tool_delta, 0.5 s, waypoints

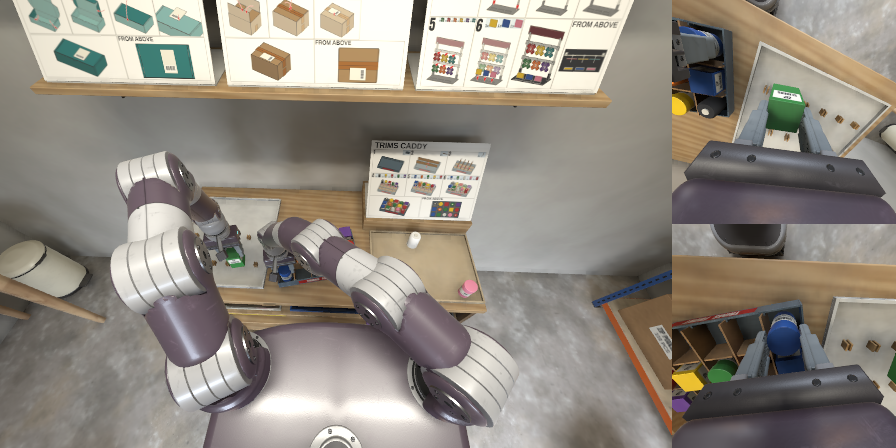R -180 854 392, 0 100 -1, -98 0 -18, 43. L -343 779 417, 0 100 -1, -98 0 -18, 43. Base. Camera 1757, 0 82 57, 100 0 0

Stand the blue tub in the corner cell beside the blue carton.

R500500512500500501510 L500500500500500500489 B500500500
